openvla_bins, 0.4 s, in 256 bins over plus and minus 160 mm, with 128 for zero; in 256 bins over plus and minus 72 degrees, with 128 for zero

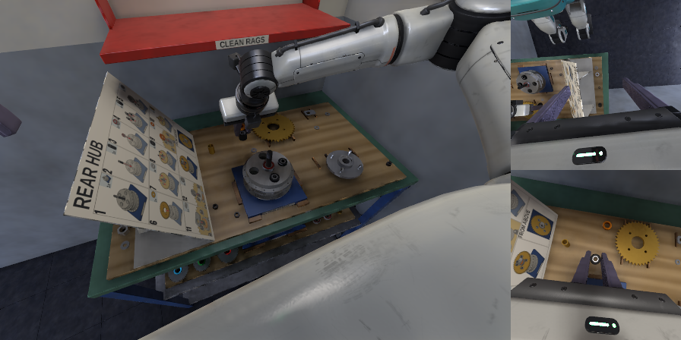R -40 -123 575, -17 16 97, 94 -26 21, 25. L -321 -28 172, 0 62 79, -91 32 -25, 128. Base. Head -24 52. Camera 500, 0 -62 -79

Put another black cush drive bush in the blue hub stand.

162 147 76 128 128 128 0 128 128 128 128 128 128 255 128 128 128 128 128
